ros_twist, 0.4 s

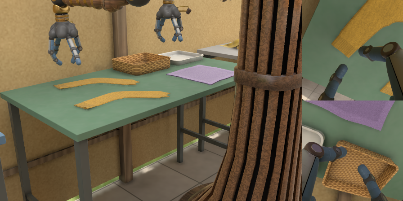R 622 -181 171, 0 0 -100, 37 93 0, 40, tips 0 -30 178, 146 0 158, 0 29 178, -146 0 158. L 744 362 122, 0 0 -100, -14 -99 0, 40, tips 0 30 179, 146 0 158, 0 -30 179, -146 0 158. Base. Camera -675 1120 459, 70 -63 -33, -67 -74 -2

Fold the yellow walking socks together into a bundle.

right_twist: {linear: {x: 0.025, y: 0.038, z: 0.011}, angular: {x: 0.01, y: -0.04, z: -0.12}}
right_gripper: {position: 0.040}
right_thumb: {thumb_x: 0.000, thumb_y: 0.000, thumb_z: 0.000}
right_index: {index_x: 0.000, index_y: 0.000, index_z: 0.000}
right_middle: {middle_x: 0.000, middle_y: 0.000, middle_z: 0.000}
right_ring: {ring_x: 0.000, ring_y: 0.000, ring_z: 0.000}
left_twist: {linear: {x: 0.000, y: 0.000, z: 0.000}, angular: {x: 0.00, y: 0.00, z: 0.00}}
left_gripper: {position: 0.040}
left_thumb: {thumb_x: 0.000, thumb_y: 0.000, thumb_z: 0.000}
left_index: {index_x: 0.000, index_y: 0.000, index_z: 0.000}
left_middle: {middle_x: 0.000, middle_y: 0.000, middle_z: 0.000}
left_ring: {ring_x: 0.000, ring_y: 0.000, ring_z: 0.000}
cmd_vel: {linear: {x: 0.000, y: 0.000}, angular: {z: 0.000}}
